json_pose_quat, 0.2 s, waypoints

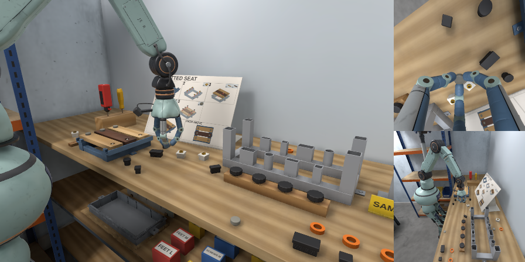R 409 -180 76, -1 0 -100, 84 54 -1, 16, tips 0 -16 146, 14 8 146, -13 8 146. Base. Camera -114 -726 354, 74 60 -30, 62 -78 -2
{"arm": {"position": [0.409, -0.180, 0.076], "rotation": [0.002, -0.482, -0.876, 0.003], "gripper": 0.016, "thumb": [0.000, -0.016, 0.146], "index": [0.014, 0.008, 0.146], "middle": [-0.013, 0.008, 0.146]}, "base": [0.000, 0.000, 0.000]}

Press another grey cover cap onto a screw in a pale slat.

{"arm": {"position": [0.424, -0.117, 0.083], "rotation": [0.003, -0.482, -0.876, 0.000], "gripper": 0.001, "thumb": [0.000, -0.008, 0.142], "index": [0.004, 0.003, 0.141], "middle": [-0.003, 0.002, 0.141]}}
